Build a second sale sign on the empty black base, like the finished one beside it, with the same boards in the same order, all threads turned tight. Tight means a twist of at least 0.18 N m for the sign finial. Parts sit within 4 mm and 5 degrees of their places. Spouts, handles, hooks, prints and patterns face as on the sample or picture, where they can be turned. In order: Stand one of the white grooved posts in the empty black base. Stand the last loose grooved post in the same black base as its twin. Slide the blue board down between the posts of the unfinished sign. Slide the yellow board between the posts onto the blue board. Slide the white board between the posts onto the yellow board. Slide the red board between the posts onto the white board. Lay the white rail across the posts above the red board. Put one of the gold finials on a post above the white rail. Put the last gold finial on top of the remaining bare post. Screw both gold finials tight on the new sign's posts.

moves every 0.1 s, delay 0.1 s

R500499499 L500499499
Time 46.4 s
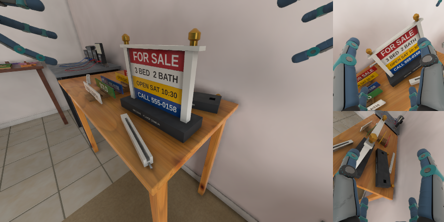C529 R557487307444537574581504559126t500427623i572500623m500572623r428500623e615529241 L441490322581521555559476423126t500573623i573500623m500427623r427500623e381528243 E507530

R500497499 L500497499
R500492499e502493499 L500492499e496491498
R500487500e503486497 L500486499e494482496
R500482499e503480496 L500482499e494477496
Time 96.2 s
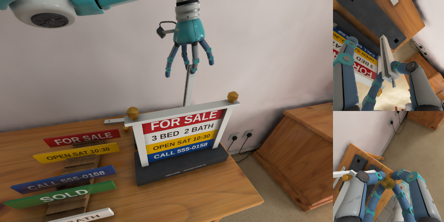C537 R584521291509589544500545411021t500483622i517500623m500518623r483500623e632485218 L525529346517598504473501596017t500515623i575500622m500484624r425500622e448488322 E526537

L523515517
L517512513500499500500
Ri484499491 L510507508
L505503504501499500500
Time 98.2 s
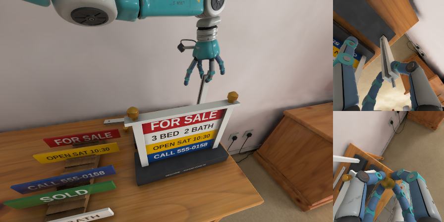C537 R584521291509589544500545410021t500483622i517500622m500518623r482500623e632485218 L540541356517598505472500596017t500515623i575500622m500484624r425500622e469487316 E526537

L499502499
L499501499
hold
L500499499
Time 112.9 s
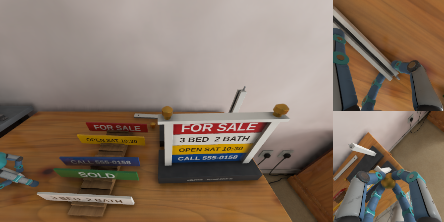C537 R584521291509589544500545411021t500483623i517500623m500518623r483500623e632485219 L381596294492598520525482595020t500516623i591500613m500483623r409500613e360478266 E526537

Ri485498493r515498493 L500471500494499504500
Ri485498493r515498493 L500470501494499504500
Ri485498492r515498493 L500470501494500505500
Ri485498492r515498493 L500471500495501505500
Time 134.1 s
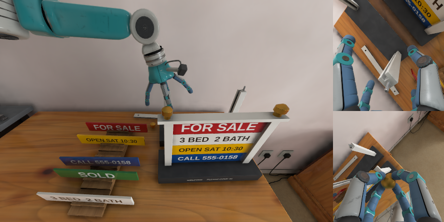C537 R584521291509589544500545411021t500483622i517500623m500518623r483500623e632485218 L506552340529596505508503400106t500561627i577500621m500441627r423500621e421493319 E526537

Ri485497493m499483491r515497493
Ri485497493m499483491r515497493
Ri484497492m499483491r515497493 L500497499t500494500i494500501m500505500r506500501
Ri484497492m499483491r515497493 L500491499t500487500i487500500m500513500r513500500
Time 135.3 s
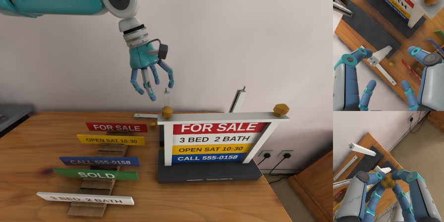C537 R584521291509589544500545410021t500483622i517500623m500518623r483500623e632485218 L493540333527596502492504400083t500553623i545500623m500456623r455500623e408486317 E526537

Ri484497492m499483491r515497493 L457519474500516501500t500491500i488500500m500512500r512500500e464492481
Ri485497492m499483491r515497493 L459523475500516501500t500491500i488500500m500510500r511500500e468492481
Ri485497492m499483491r515497493 L459525475500516501500t500488500i495500500m500505500r505500500
Ri485497492m499483491r515497493 L460526475500516500500t500488500i495500500m500504500r505500500
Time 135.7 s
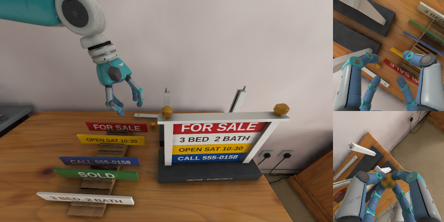C537 R584521291509589544500545410021t500483622i517500623m500518623r483500623e632485218 L474549322525597496469505405058t500541623i531500623m500470623r469500623e391482309 E526537

Ri485497493m499483491r515497493 L460527475500516500500t500493500i498500500m500502500r502500500
Ri485497493m499483491r515497493 L461528476500516500500t500497499i491500498m500508498r509500498
Ri485497493m499483491r515497493 L463529476500516500500t500496500i499500500m500501500r501500500
Ri484497492m499483491r515497493 L468529478500515500500t500495499i495500499m500505499r505500499
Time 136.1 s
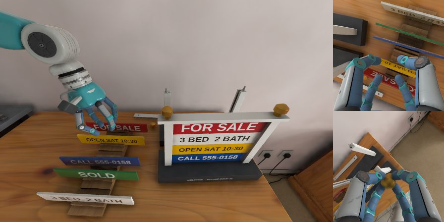C537 R584521291509589544500545411021t500483622i517500623m500518623r483500623e632485218 L457561311523597491447505415043t500531623i526500623m500474623r474500623e380480300 E526537

Ri484497492m499483491r515497493 L474527482500513500500t500491498i491500497m500509497r509500497
Ri484497492m499483491r515497493 L485521489500509500500t500499500i503500500m500497500r498500500
Ri484497492m499483491r515497493 L495514495500506500500m500494501r495500501
Ri484497492m499483491r515497493 L500507498m500493502
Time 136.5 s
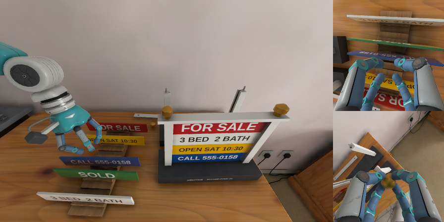C537 R584521291509589544500545411021t500483622i517500623m500518623r483500623e632485218 L446573304521597487432505427030t500524622i520500621m500480621r480500621e376481295 E526537

Ri484497492m499483491r515497493 Li503500501
Ri484497492m499483491r515497493
Ri484497492m499483491r515497493
Ri484497492m499483491r515497493 L500500500
Ri484497492m499483491r515497493 L501504500
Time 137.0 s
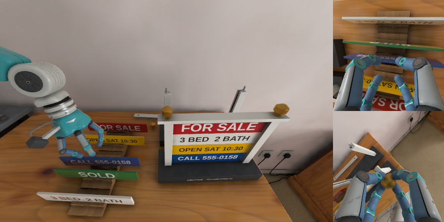C537 R584521291509589544500545411021t500483622i517500623m500518623r483500623e632485218 L446575303521597486430505429040t500526623i527500623m500474623r474500623e377483296 E526537

Ri484497492m499483491r515497493 L501510500
Ri484497492m499483491r515497493 L502517500500499500500
Ri484497492m499483491r515497493 L503521501
Ri484497492m499483491r515497493 L504520500
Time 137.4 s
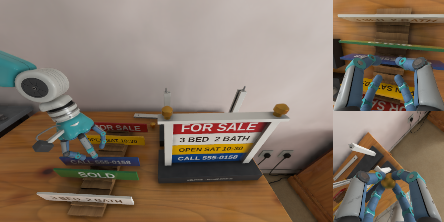C537 R584521291509589544500545411021t500483622i517500623m500518623r483500623e632485218 L447581304521597486431505428040t500526623i527500623m500474623r474500623e379489296 E526537

Ri484497492m499483491r515497493 L504516499
Ri484497492m499483491r515497493 L502512499
Ri484497492m499483491r515497493 L501508500
Ri484497492m499483491r515497493 L501505500
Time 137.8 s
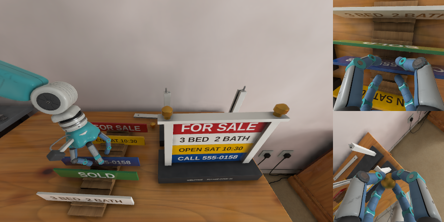C537 R584521291509589544500545411021t500483622i517500623m500518623r483500623e632485218 L448588304521597486431504428040t500526623i527500623m500474623r474500623e381493296 E526537

Ri484497492m499483491r515497493 L501503499
Ri484497492m499483491r515497493 L501501499
Ri484497492m499483491r515497493
Ri484497492m499483491r515497493
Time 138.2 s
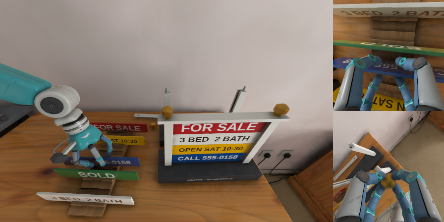C537 R584521291509589544500545411021t500483622i517500623m500518623r483500623e632485218 L449590304521597486431505428040t500526623i527500623m500474623r474500623e381495296 E526537

Ri484497492m499483491r515497493
Ri484497492m499483491r515497493 Lt500496500i495500500m500505500r504500500
Ri484497492m499483491r515497493
Ri484497492m499483491r515497493 Lt500496500i495500500m500505500r504500500
Ri484497492m499483491r515497493 Lt500496500i495500500m500505500r504500500
Ri484497492m499483491r515497493 Lt500496500i495500500m500505500r504500500
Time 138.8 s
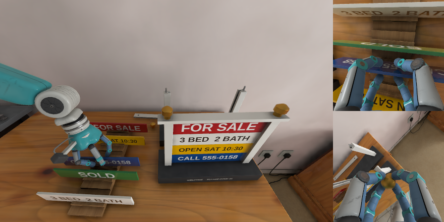C537 R584521291509589544500545411021t500483622i517500623m500518623r483500623e632485218 L449590304521597486431505428030t500522623i522500623m500478623r478500623e381495296 E526537

Ri484497492m499483491r515497493 Lt500496500i495500500m500505500r504500500
Ri484497492m499483491r515497493 Lt500496500i495500500m500505500r504500500
Ri484497492m499483491r515497493 Lt500496500i495500500m500505500r504500500
Ri484497492m499483491r515497493 Lt500496500i495500500m500505500r504500500
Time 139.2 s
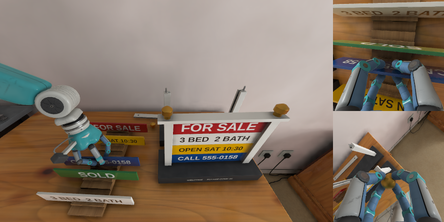C537 R584521291509589544500545411021t500483622i517500623m500518623r483500623e632485218 L449590304521597486431505428021t500518623i517500623m500483623r482500623e381495296 E526537

Ri484497492m499483491r515497493 Lt500496500i495500500m500505500r505500500
Ri484497492m499483491r515497493 Lt500496500i494500500m500506500r505500500
Ri484497492m499483491r515497493 Lt500496500i494500499m500506499r505500500
Ri484497492m499483491r515497493 Lt500495500i499500499m500501499r505500500
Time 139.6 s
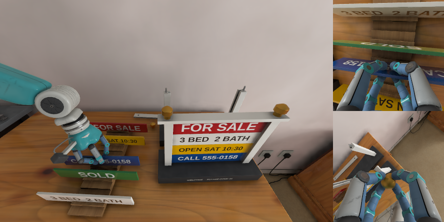C537 R584521291509589544500545411021t500483622i517500623m500518623r483500623e632485218 L449590304521597486431505428010t500512623i512500624m500489624r487500623e381495296 E526537

Ri484497492m499483491r515497493 Lt500497498i493500496m500507496r505500497
Ri484497492m499483491r515497493 Lt500491495i483500491m500517491r514500492
Ri484497492m499483491r515497493 Lt500486490i476500484m500525484r521500485
Ri484497492m499483491r515497493 L499498499t500485490i475500483m500525483r522500485
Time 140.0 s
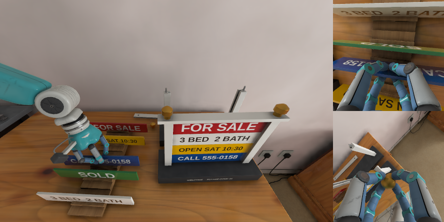C537 R584521291509589544500545411021t500483622i517500623m500518623r483500623e632485218 L449590304521597486431505428006t500510622i510500623m500491623r490500622e381495296 E526537

Ri484497492m499483491r515497493 L499494500i476500484
Ri484497492m499483491r515497493 L500489500t500487492
Ri484497492m499483491r515497493 L503483503
Rt500510496i484497492m499483491r515497493 L508477506
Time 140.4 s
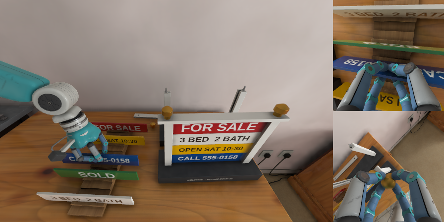C537 R584521291509589544500545411021t500483622i517500623m500518623r483500623e632485218 L449586305521597486431505428005t500509622i509500623m500491623r490500622e381492296 E526537

Ri484497492m499483491r515497493 L516470512501500500500
Ri484497492m499483491r515497493 L524465517502499500500e511488515
Rt500510495i484497492m499483491r515497493 L531462519502499500500
Ri484497492m499483491r515497493 L534461517
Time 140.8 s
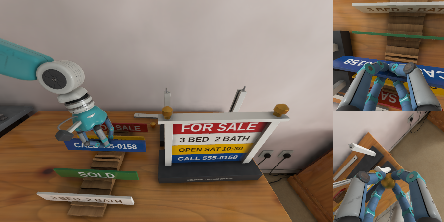C537 R584521291509589544500545411021t500483623i517500623m500518623r483500623e632485218 L459572311521597489431506428005t500509622i509500623m500491623r490500622e384487302 E526537

Ri484497492m499483491r515497493 L535461516502500500500
Ri484497492m499483491r515497493 L536462516503499500500
Ri484497492m499483491r515497493 L537462514502499500500
Ri484497492m499483491r515497493 L539463513502499500500
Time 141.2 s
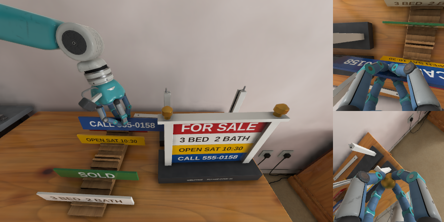C537 R584521291509589544500545411021t500483623i517500623m500518623r483500623e632485218 L472557317521597491432508427005t500509622i509500623m500491623r490500622e391486308 E526537

Ri484497492m499483491r515497493 L540464513502499500500
Ri484497492m499483491r515497493 L540465513502499500500
Ri484497492m499483491r515497493 L541466512503499500500
Ri484497492m499483491r515497493 L542467512503499500500
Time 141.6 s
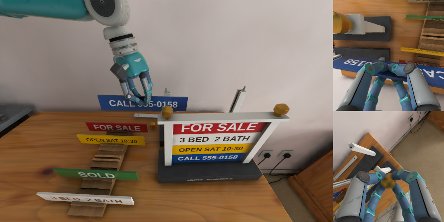C537 R584521291509589544500545411021t500483623i517500623m500518623r483500623e632485218 L490542323521598494433510426005t500509622i509500623m500491623r490500622e405484316 E526537

Ri484497492m499483491r515497493 L544469512503500500500
Ri484497492m499483491r515497493 L545472513502500500500
Ri484497492m499483491r515497493 L547475514502499500500
Ri484497492m499483491r515497493 L548479515503499500500
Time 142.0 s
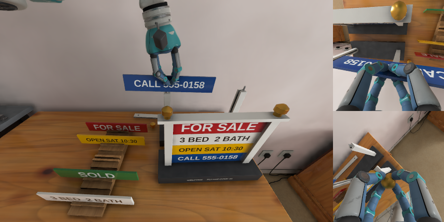C537 R584521291509589544500545411021t500483623i517500623m500518623r483500623e632485218 L509530329521598498434512426005t500509622i509500623m500491623r490500622e423481323 E526537

Ri484497492m499483491r515497493 L549485516503499500500
Ri484497492m499483491r515497493 L548492518
Ri484497492m499483491r515497493 L542503519502500499500e544498496
Ri484497492m499483491r515497493 L533512518i477499484m501524483r521499486e536502494
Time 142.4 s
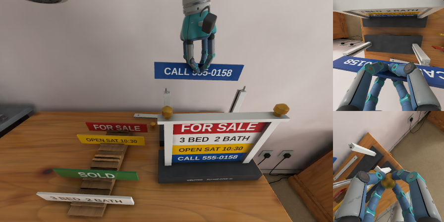C537 R584521291509589544500545411021t500483623i517500623m500518623r483500623e632485218 L530525336520598500434514426005t500509622i509500623m500491623r490500622e445479324 E526537

Ri484497492m499483491r515497493 L520514512i477499484m501524483r521499486e524504495
Ri484497492m499483491r515497493 L509511506i477499485m501524483r521499486
Ri484497492m499483491r515497493 L502505502i477499485m501524483r521499486
Ri484497492m499483491r515497493 Li477499485m501524483r521499486
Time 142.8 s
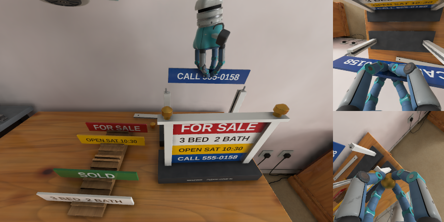C537 R584521291509589544500545410021t500483623i517500623m500518623r483500623e632485218 L538531341521598501434515426005t500509622i509500623m500491623r490500622e456480322 E526537

Ri484497492m499483491r515497493 Li477499485m501524483r521499486
Ri484497492m499483491r515497493 Li477498485m501524483r521498486
Ri484497492m499483491r515497493 L499500499500499500500i477498485m501524483r521498486
Ri484497492m499483491r515497493 L499504499500499499500i477498485m501524483r521498486
Ri484497492m499483491r515497493 L499508498500498497500i477498485m501524483r521498486
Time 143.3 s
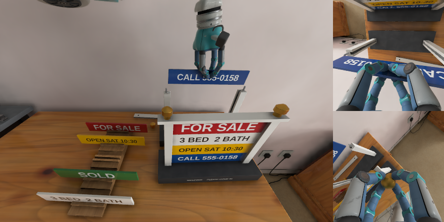C537 R584521291509589544500545411021t500483623i517500623m500518623r483500623e632485218 L538532341522598501435516426005t500509622i509500623m500491623r490500622e456481322 E526537

Ri484497492m499483491r515497493 L499511498i477498485m501524483r521498486
Ri484497492m499483491r515497493 L499512498i477498485m501524483r521498486
Ri484497492m499483491r515497493 L500511499i477498485m501524483r521498486
Ri484497492m499483491r515497493 L500510499i477498485m501524483r521498486
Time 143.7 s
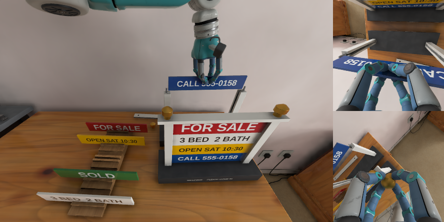C537 R584521291509589544500545410021t500483623i517500623m500518623r483500623e632485218 L538537341524597502436517425005t500509622i509500623m500491623r490500622e455484322 E526537

Ri484497492m499483491r515497493 L500511499i477498485m501524483r521498486
Ri484497492m499483491r515497493 L500515499i477498485m501524483r521498486
Ri484497492m499483491r515497493 L500524499i477498485m501525483r521498486
Ri484497492m499483491r515497493 L499533499i477498485m501525483r521498486
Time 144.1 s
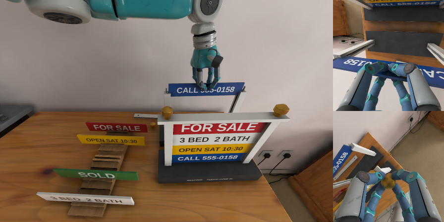C537 R584521291509589544500545411021t500483623i517500623m500518623r483500623e632485218 L538543341524597502436517425005t500509622i509500623m500491623r490500622e455487321 E526537

Ri484497492m499483491r515497493 L499538499i477498485m501525483r521498486
Ri484497492m499483491r515497493 L500539499i477498485m501525483r521498486
Ri484497492m499483491r515497493 L500539499i477498485m501525483r521498486
Ri484497492m499483491r515497493 L500538498i477498485m501525483r521498486
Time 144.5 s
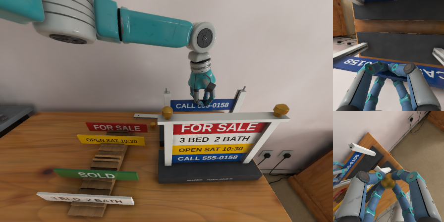C537 R584521291509589544500545410021t500483623i517500623m500518623r483500623e632485218 L538561341523597502436517425005t500509622i509500623m500491623r490500622e457495318 E526537

Ri484497492m499483491r515497493 L499539499i477498485m502525483r521498486
Ri484497492m499483491r515497493 L500537499500500499500i477498485m502525483r521498486e511516489
Ri485497492m499483491r515497493 L500533499i477498485m502525483r521498486
Ri485497492m499483491r515497493 L500526499i477498485m502525483r521498486
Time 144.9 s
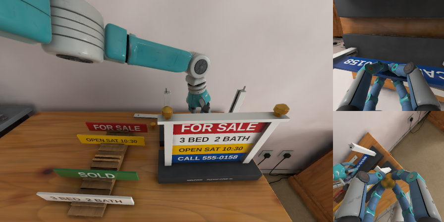C537 R584521291509589544500545410021t500483623i517500623m500518623r483500623e632485218 L538577341524597501436517425005t500509622i509500623m500491623r490500622e462503313 E526537

Rt500511495i484497492m499483491r515497493 L499517499i477498485m502525483r521498486
Ri485497492m499483491r515497493 L500510499i477498485m502525483r521498486
Ri485497492m499483491r515497493 L500506499i477497485m502525483r521497486
Ri485497492m499483491r515497493 L500503500i477497485m502525482r521497486
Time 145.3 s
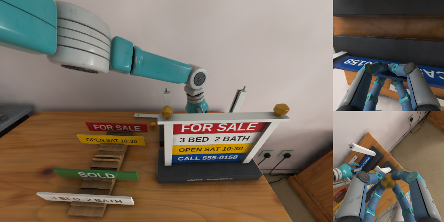C537 R584521291509589544500545411021t500483623i517500623m500518623r483500623e632485218 L538585341524597501436517425005t500509622i509500623m500491623r490500622e465507309 E526537

Ri485497492m499483491r515497493 Li477497485m502525482r521497486
Ri485497492m499483491r515497493 L500499499i477497485m502525482r521497486
Ri485497492m499483491r515497493 Li477497485m502525482r521497486
Ri485497492m499483491r515497493 Li477497485m502525482r521497486
Ri485497492m499483491r515497493 Li477497485m502525482r521497486
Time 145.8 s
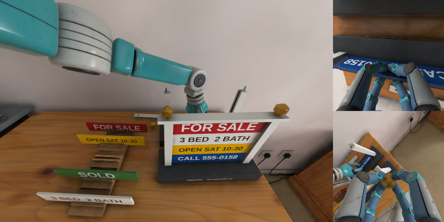C537 R584521291509589544500545411021t500483623i517500623m500518623r483500623e632485218 L538586341524597502437517425005t500509622i509500623m500491623r490500622e466508308 E526537

Ri485497492m499483491r515497493 Lt500491495i483498490m501518489r515498491
Ri485497492m499483491r515497493 L499498499t500497499i495499498m500506498r505499498
Ri485497492m499483491r515497493 Lt500501500i501500500m500499500r499500500
Ri485497492m499483491r515497493 Lt500502500i502500500m500498500r498500500
Ri485497492m499483491r515497493 Lt500503499i503500499m500497499r497500499
Ri485497492m499483491r515497493 Lt500504499i505500499m500495499r496500499
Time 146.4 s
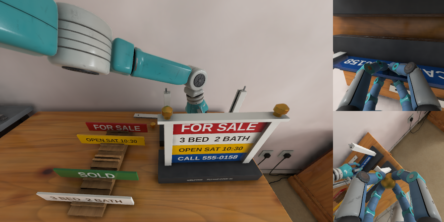C537 R584521291509589544500545411021t500483623i517500623m500518623r483500623e632485218 L538586341524597502437517425010t500512622i512500623m500488624r488500623e466508308 E526537

Ri485497492m499483491r515497493 Lt500509500i510500499m500490499r491500500
Ri485497492m499483491r515497493 Li509500500r492500501
Ri485497492m499483491r515497493 Lt500504501i505500500m500495500r495500501
Ri485497492m499483491r515497493 Lt500501501i501500501
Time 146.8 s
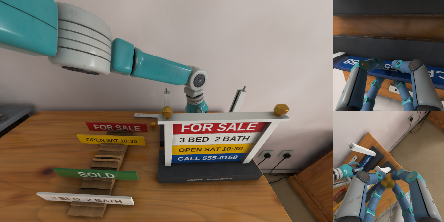C537 R584521291509589544500545411021t500483623i517500623m500518623r483500623e632485218 L538586341524597502437517425025t500519622i519500622m500481622r481500622e466508308 E526537

Ri485497492m499483491r515497493
Ri485497492m499483491r515497493
Ri485497492m499483491r515497493 L500496499
Ri485497492m499483491r515497493 L500491499
Ri485497492m499483491r515497493 L499483500
Rt500511494i485497492m499483491r515497493 L498470500
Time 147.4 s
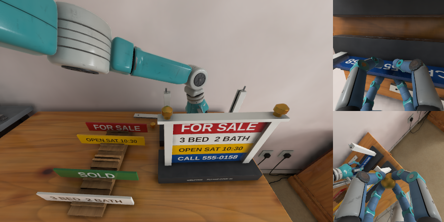C537 R584521291509589544500545411021t500483623i517500623m500518623r483500623e632485218 L538585341524597501437517425028t500520623i520500623m500479623r480500623e465507309 E526537

Ri485497492m499483491r515497493 L496458499500501499500
Ri485497492m499483491r515497493 L492450499e476476520
Ri485497493m499483491r515497493 L488446498500501498500
Ri485497493m499483491r515497493 L483446496
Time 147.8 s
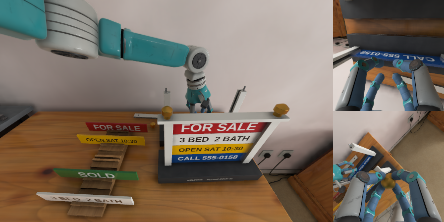C537 R584521291509589544500545411021t500483623i517500623m500518623r483500623e632485218 L537569341525597502436518425028t500520623i520500623m500479623r480500623e457500316 E526537

Ri485497493m499483491r515497493 L479448495499501498500
Ri485497492m499483491r515497493 L474451495499502498500
Ri485497492m499483491r515497493 L469454495500502498500
Ri485497492m499483491r515497493 L463459494500501498500
